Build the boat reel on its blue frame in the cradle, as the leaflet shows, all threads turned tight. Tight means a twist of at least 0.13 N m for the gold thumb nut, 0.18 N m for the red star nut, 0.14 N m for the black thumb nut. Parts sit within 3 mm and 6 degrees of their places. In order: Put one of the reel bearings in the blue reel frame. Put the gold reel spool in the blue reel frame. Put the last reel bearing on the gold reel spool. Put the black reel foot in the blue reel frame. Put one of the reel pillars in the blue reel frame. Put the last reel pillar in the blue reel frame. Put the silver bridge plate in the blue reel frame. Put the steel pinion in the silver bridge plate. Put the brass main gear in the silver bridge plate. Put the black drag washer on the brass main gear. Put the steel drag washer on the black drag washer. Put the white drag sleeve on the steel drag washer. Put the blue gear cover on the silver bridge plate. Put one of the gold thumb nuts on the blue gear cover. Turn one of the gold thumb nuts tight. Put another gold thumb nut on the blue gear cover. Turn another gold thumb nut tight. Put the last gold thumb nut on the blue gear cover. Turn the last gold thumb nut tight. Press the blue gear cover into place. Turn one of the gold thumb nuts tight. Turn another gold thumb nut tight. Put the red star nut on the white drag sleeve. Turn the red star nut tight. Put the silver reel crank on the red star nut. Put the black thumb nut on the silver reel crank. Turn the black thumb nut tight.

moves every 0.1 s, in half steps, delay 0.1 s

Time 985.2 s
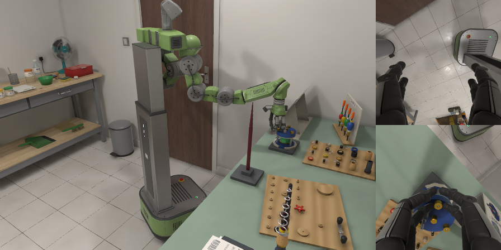C524 R622670614500600500484500599001t518491646i518508647m482516647r482483647e550626634 L412671791500600500547500412126t518574647i518426647m482426647r482574647e456631733

Rt500504500i500496500
Rt500501499i500496498m500497499r500505498
Rt500508495i500487493m500487495r500515494
Rt500502498i500495497m500495499r500507498
Rm500496499
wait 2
R496498502500504500500
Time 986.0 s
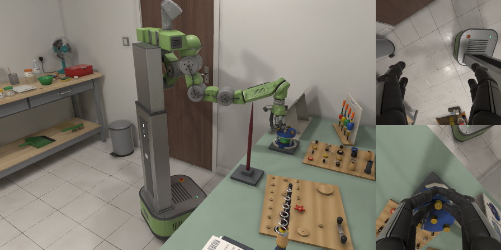C524 R622670614500600500484500599000t518492646i518505646m482515646r482484647e550626634 L412671791500600500547500412126t518574647i518426647m482426647r482574647e456631733

R496498506500526500500
R496498508500550500500
R498498510500562500500r500506498
R498498510500560500500
